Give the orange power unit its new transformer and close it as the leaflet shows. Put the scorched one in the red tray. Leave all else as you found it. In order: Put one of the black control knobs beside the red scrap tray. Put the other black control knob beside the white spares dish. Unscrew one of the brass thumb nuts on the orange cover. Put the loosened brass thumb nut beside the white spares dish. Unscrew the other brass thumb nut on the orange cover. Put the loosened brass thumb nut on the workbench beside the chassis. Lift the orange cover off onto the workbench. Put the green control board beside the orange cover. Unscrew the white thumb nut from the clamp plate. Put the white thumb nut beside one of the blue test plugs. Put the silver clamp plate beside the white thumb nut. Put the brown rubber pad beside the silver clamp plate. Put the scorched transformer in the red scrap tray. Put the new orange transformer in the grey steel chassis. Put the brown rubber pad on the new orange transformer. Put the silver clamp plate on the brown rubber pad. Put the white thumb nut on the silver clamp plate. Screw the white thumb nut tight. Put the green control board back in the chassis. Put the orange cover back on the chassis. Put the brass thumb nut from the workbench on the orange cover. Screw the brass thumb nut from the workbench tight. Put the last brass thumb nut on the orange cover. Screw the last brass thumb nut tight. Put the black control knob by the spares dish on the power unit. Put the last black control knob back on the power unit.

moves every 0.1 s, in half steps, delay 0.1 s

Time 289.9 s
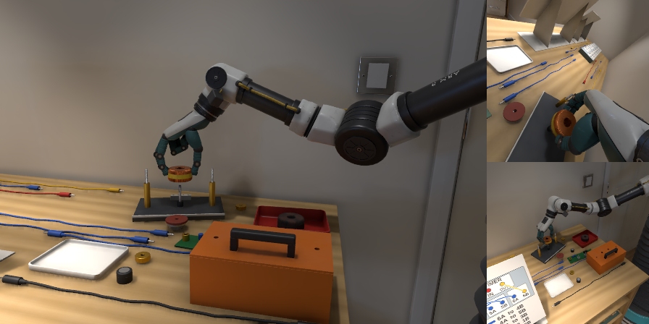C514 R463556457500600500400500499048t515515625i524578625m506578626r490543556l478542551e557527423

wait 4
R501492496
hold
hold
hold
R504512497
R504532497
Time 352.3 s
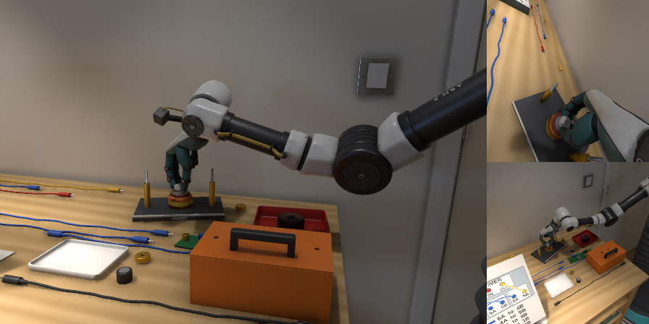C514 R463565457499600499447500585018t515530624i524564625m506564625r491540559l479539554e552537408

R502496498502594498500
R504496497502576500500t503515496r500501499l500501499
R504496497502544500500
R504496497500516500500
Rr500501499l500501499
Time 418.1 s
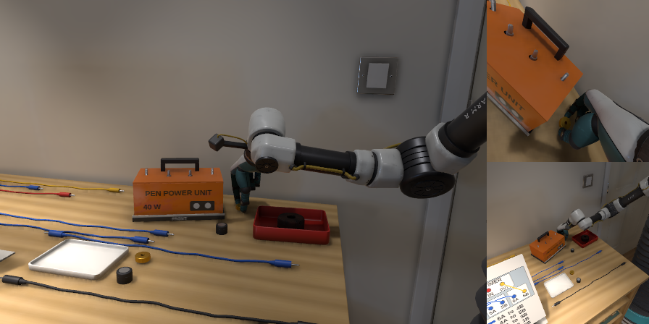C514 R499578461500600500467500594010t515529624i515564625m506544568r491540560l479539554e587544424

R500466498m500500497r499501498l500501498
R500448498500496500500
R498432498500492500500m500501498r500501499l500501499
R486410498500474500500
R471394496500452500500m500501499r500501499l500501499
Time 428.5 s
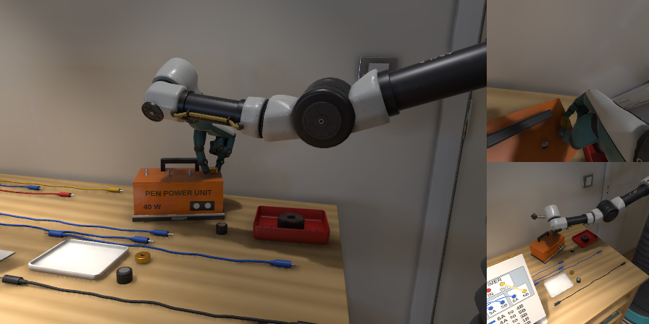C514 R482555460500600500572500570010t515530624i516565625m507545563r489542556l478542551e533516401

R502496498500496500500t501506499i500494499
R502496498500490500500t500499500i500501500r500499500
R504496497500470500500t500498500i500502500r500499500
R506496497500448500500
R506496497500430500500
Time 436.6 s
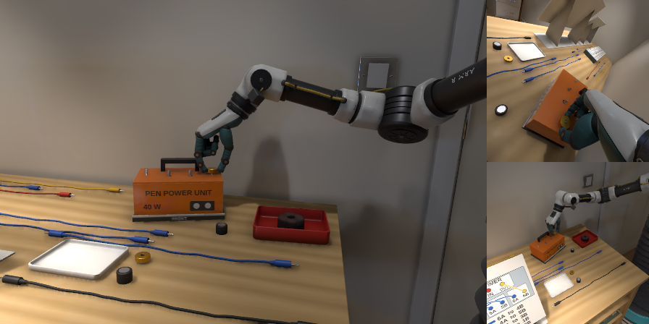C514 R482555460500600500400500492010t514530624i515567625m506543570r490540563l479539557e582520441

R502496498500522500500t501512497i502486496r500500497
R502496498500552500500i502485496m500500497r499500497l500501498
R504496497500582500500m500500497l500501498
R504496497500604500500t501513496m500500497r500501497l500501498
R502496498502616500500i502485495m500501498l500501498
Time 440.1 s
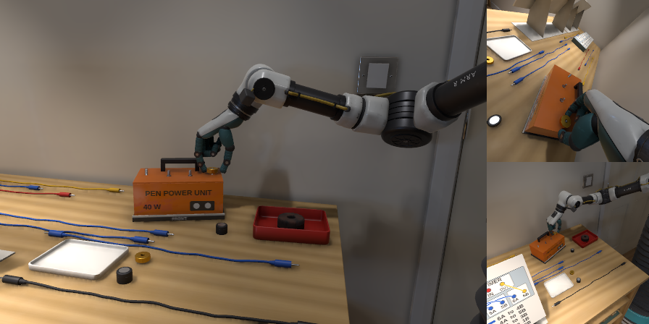C514 R482555459501600501400501506016t515525624i515569626m507544572r490540566l479539559e583522440

R500494500498480502500
Rm500500501
hold
Rt500502500i500499500m500500501
R502496500500502500500t500507500i500492500
R502498500500504500500t501504499i501496499r500500499
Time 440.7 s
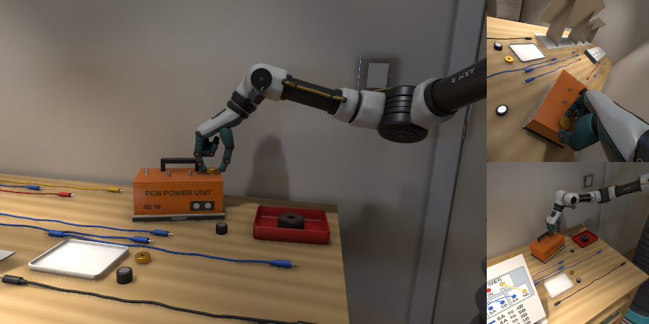C514 R482555460500600500400500491015t515526624i515568625m507544574r490540566l479539559e582520441

R504498497500506500500t501508498i501491498m500500497r500500497l500500498
R504498497500508500500t501513496i502487496
R504496497500530500500m500500497r500500497l501500497
R502496498502558500500t502513497i502485496m500500497r500500497
R502496498502586500500m500500497l501501498
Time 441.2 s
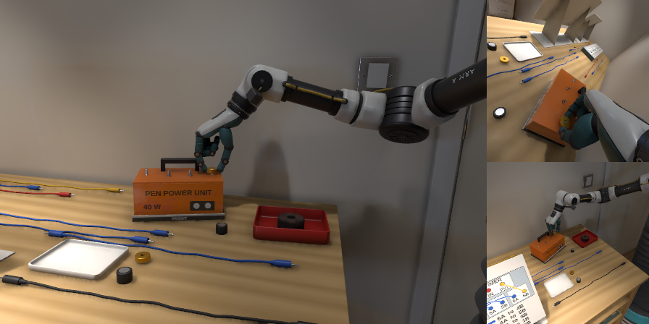C514 R482555460500600500400500500010t514530623i515566625m507544571r490540563l479539557e583520441

R502498498500604500500m500500497r500500497l500500498
R502498500500616500500m500500497l500500498
R500498500500622500500t501513496m500500497r499500497l500500498
R500498498502622500500
R502498498502622498500i502487496m500500497r500501498l500501498
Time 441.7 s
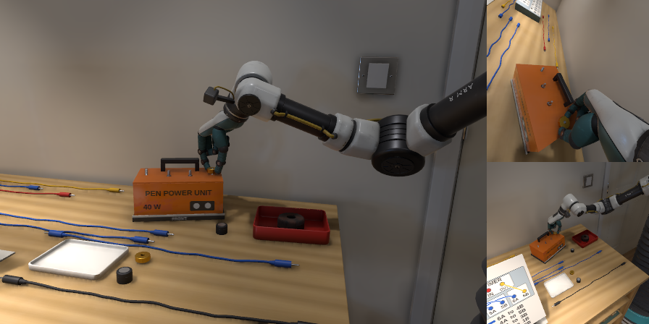C514 R482555460499600499434500575010t516529624i516564625m507544566r490540559l479540554e573536426

R502498498502622498500
R502498498502618498500
R502498498502610498500t502516495i501488496m500501499r499501499l500501499
R502498498502594498500
R502498498500580498500
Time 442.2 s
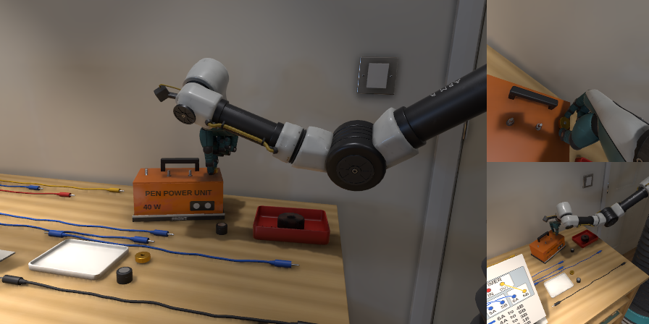C514 R482555460499600500527500596010t514529624i516564625m507544563r490541557l478541552e546533405

R502498498500570498500t504515496r500502499
R502496498500546500500
hold
R502498498500504500500
hold
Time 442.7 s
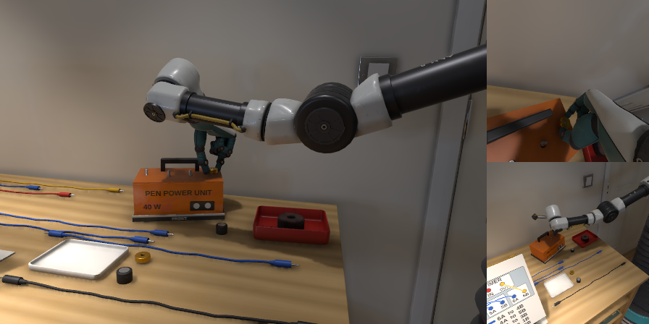C514 R482555460500600500569500572010t514529624i515565625m507545563r490543556l478542551e534518401

hold
hold
R504496497500498500500t502508498i501493498
R504496499500492500500t500501500i500499500
R504498499500470502500t500498500i500502500
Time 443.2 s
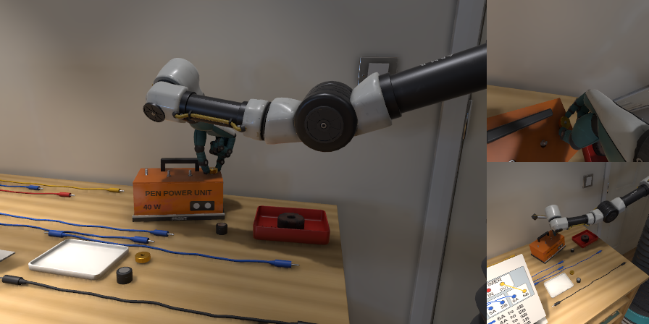C514 R482555459500600500568500573011t514529624i515566625m507545563r490543556l478542551e534517401

R504498497500446502500t500498500
R506498497500426500500
R506494497500410500500
R506494499500396500500
R504494497500388500500i500499500
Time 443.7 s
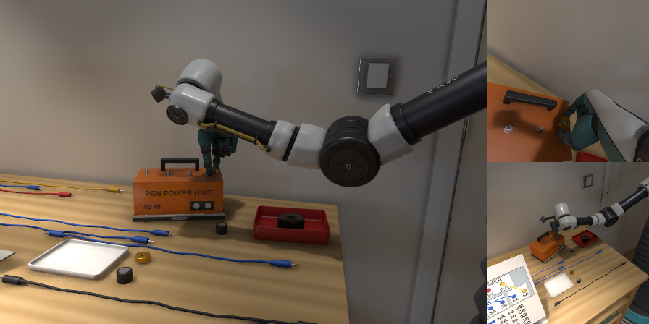C514 R482556460500600500520500598014t514527624i515567625m507545563r490543556l478542551e545532405

R504496497500382500500
R502496498500380502500
R502494498500378502500
R502494498498378502500
R502494498496382501500
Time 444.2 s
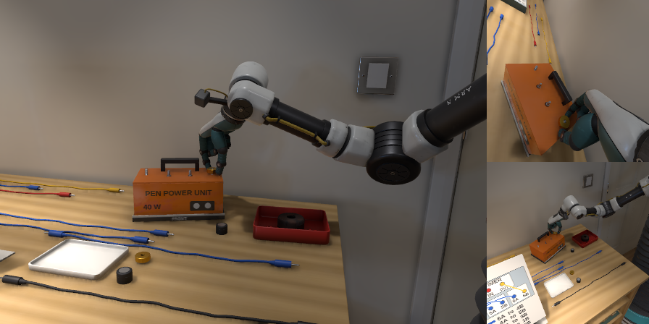C514 R482556460501600501429500570014t514527624i515567625m507545563r490543556l478542551e572537425

R500494498496392501500
R500492498496404503500i501497500
R500492498496422503500
R500492500498452502500i501496499
R500494502498482502500
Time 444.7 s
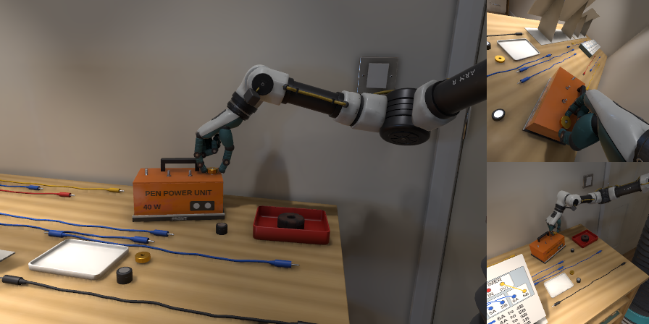C514 R482555459501600501400501497014t514527624i515568626m507545563r490543556l478542551e583521440

Ri500497499
hold
Rt501501500i500501500m500499505r500498505l500498504
R504496499500502500500t501503500m499499512r500497510l501497509
R502496500500504500500i500501500
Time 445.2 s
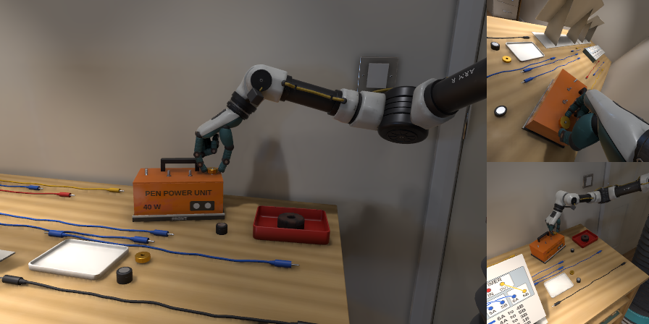C514 R482555460500600500400500493013t515527624i515567625m507544566r490542559l478540553e582520441

R502496498500506500500t500503500i500501500
R502496498500508500500t500503500i500501500
R501496496500528500500i500496499m500500499l500501499
R502496498500558500500t501509498i501490498m500500497r500500498l500501498
R501498496500584500500t502514495i502485496r500500497l501500497
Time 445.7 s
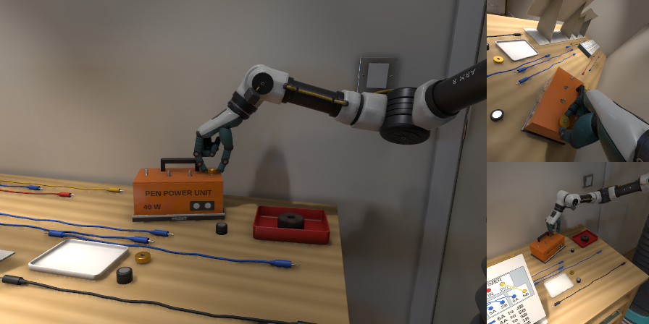C514 R482555460500600500400500507011t515530624i515568625m506544574r490540566l479539559e583521441

R501498496502602500500m500500497r500500497l501500497
R499498496502616500500t502514496m500500497r500500497
R499496496502622500500m500500497r500500497l501500498
R499496496502622500500t503514496i501488497m500500497r500500497l500500498
R500496498502620500500t504515495m500500497r500500497l500500498
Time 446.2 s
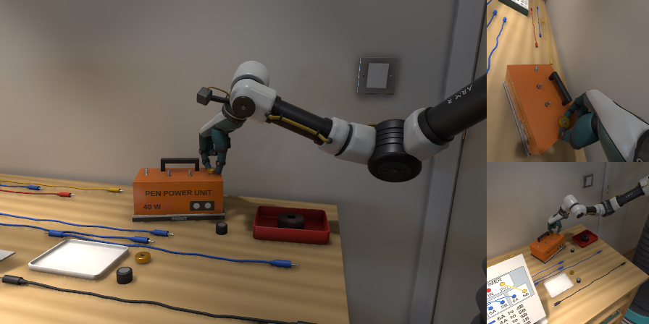C514 R482555460500600499443500582009t514530624i516565624m506544568r490540561l479539555e573536426

R500496498502620498500
R498496498502618498500t504515496i501490498m500500497r500501497l500501498
R497496496502610498500
R500496498502594498500
R500496498502578500500t506517495m500501498r500501499l500501499
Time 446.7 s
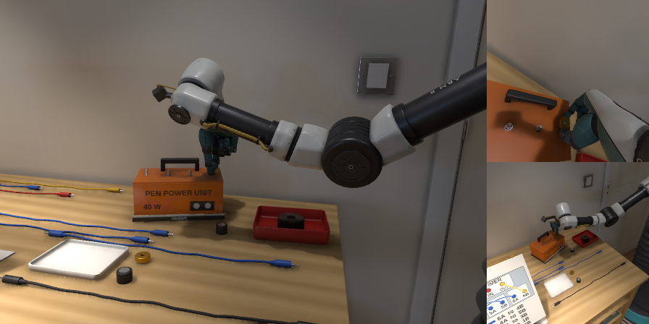C514 R482555459500600500534500594010t513530624i515565625m506544564r490541557l479540552e546533405

R500496500500570500500
R500496500500548500500
Rt506516496r499502499l500501499
hold
hold
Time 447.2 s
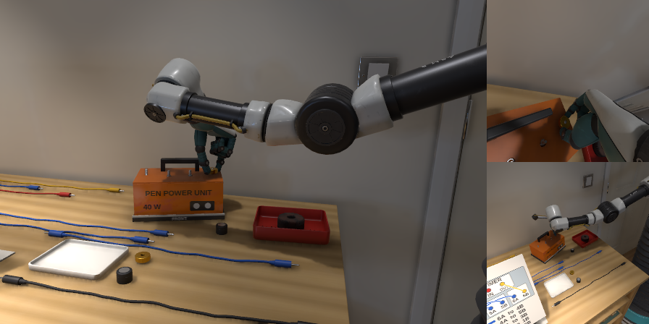C514 R482555459500600500568500573010t513530624i515565625m506545563r490543556l478542551e534518401

R502496500500498500500t504508498i501494498
R502498500500492500500t500501500i500499500r500499500
R502498500500468500500t500498500i500502500
R504498499500442500500t500498500i500502500
R506496497500422500500
R506496497500408500500i501500500
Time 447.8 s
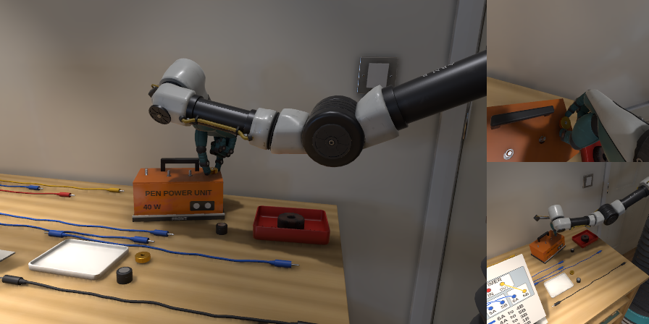C514 R482556460500600500553500585013t512528624i515567625m506545563r490542556l478542551e539525402

R506494499500394500500i500499500
R504496499500386500500
R504494499498380500500t500500499
R502496498498378500500
R502494498498376500500
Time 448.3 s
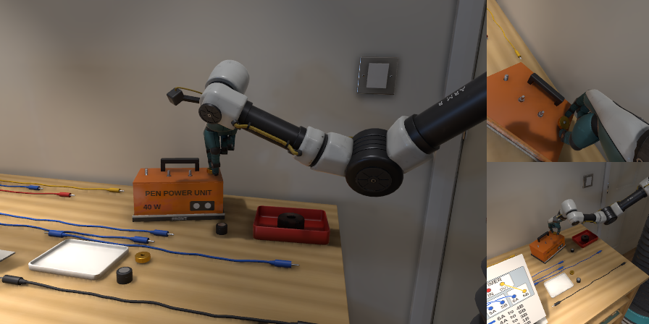C514 R482556460501600500469500595014t513527624i515567625m506545563r490542556l478542551e562539415

R501496496498378502500t501499500i500501500m500499503r500500502l501498502
R501494496496382503500t501499501m500499504
R502494498496392503500
R500494500496404503500r500500502l500500501
R498494500498424502500l500500501
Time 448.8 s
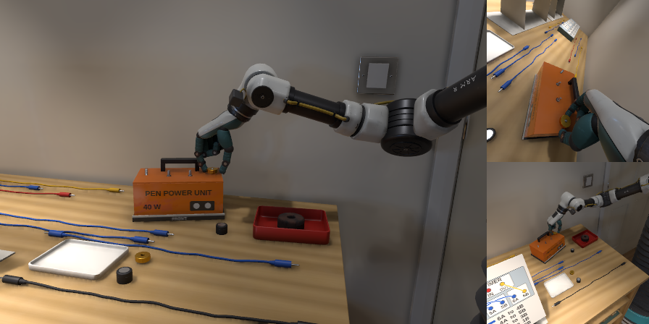C514 R483556459501600501403501524016t513526624i515570625m506544566r490542558l478540552e583525439

R498492500498456502500i500498500r500499501l500500501
Rr500499501
Rm500500502r500500502l500500502
Rt501499500m500501504r500500502l501498503
Rt501504500i500496500m500500508r500499506l501499506
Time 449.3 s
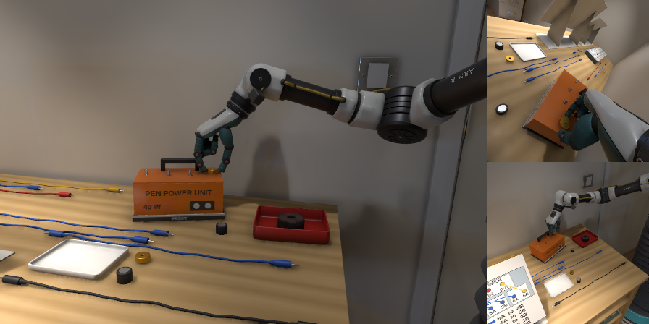C514 R482555460500600500401500490015t514526624i515568625m506544567r490541560l478540554e582520440

R502498500500502500500t501505500i500495500m500500506
R502498500500504500500t501505500i500499500
R502498498500506500500t500501500i500497500
R502496498500508500500t501506498i501491498m500500499r500500499l500500499
R502496498500532500500t501512497i502485496m500500497r500500497l501500497
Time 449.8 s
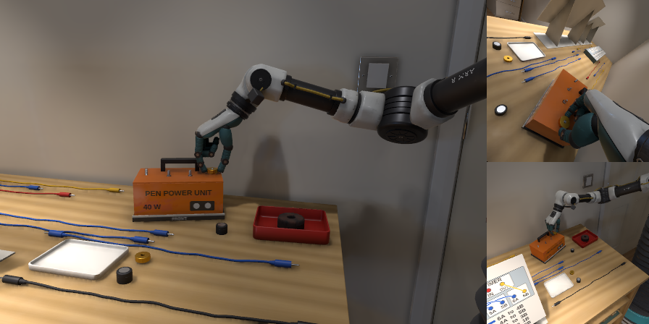C514 R482555460500600500400500492012t515529625i515567626m506544574r490540566l479539560e582520440

R502498498500562500500t502516495i503483494
R504498497500590500500m500500497r500500497l501501497
R502496498500604500500t502516495i502484495m500500497r500500497l501500497
R501496496502614500500m500500497l500500498
R499496496502620500500m500500497r500500497l500500498
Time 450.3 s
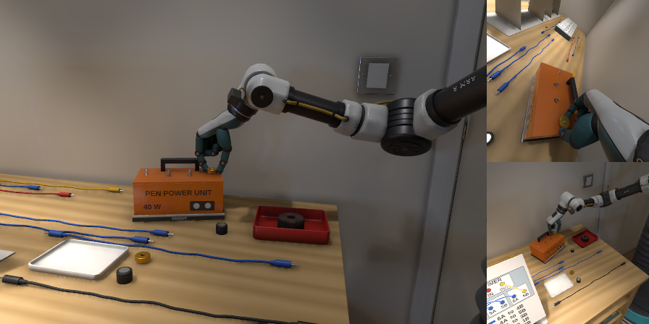C514 R482556460500600499410501544009t514530624i516565625m506544570r490540562l479539556e581528436

R500496498502622500500
R500496498502622498500m500500497r500501497l500501498
R499498496502620498500
R499498496502618498500t503517495i502487496m500500497r500501498l500501498
R499496496502610498500
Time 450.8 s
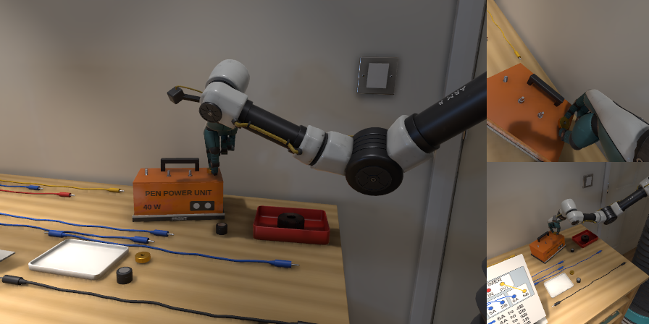C514 R482556460500600499489501599010t513528624i515563625m507544565r490541558l478540553e556538411

R499496496502592498500t505517496m500501498r500501499l500501499
R500496498502578498500
R500496498500570500500t506518495i502486496r499501499l500501499
R502496498500552500500
R502496498500528500500
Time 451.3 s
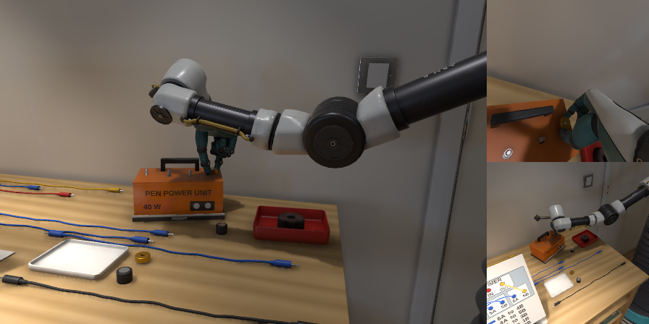C514 R482556460500600500561500579010t512529624i515564625m507545563r490542556l478542551e536522401

hold
hold
Rt506516496r500501500
R502496498498496500500t503508498i501493498
R502498498498490500500t500499500i500501500r500499500
